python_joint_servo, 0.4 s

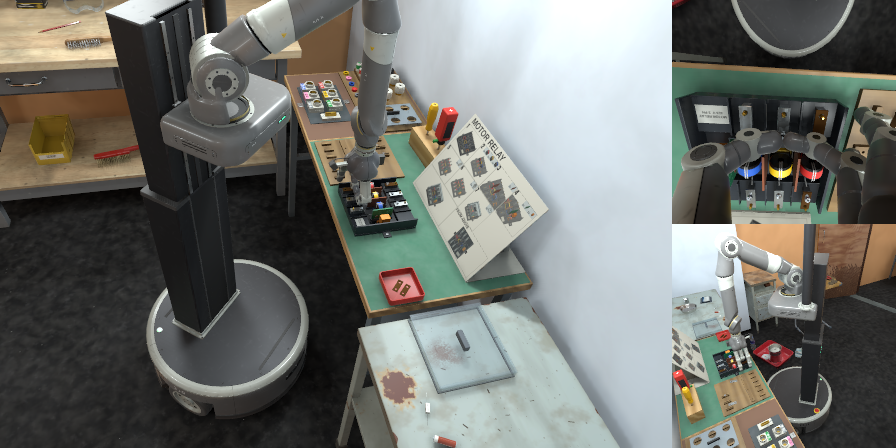R joints -42 52 2 126 -42 3 -48, 334 269 46, 0 0 -100, -67 75 0, 0, tips 0 -14 158, 30 94 176, 0 9 160, -30 95 176. Torso joints 922. Base. Camera 702 -803 1081, -26 65 -72, 89 45 9
arm.servo_j([-0.733, 0.910, 0.041, 2.196, -0.728, 0.051, -0.841])
arm.gripper.move(0.000)
arm.move_thumb(0.000, -0.014, 0.158)
arm.move_index(0.030, 0.094, 0.176)
arm.move_middle(0.000, 0.009, 0.160)
arm.move_ring(-0.030, 0.095, 0.176)
torso.move(0.922)
base.move(0.000, 0.000, 0.000)

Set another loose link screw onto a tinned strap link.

arm.servo_j([-0.733, 0.910, 0.041, 2.196, -0.727, 0.050, -0.841])
arm.gripper.move(0.012)
arm.move_thumb(0.000, -0.021, 0.158)
arm.move_index(0.030, 0.101, 0.173)
arm.move_middle(0.000, 0.017, 0.160)
arm.move_ring(-0.030, 0.102, 0.173)
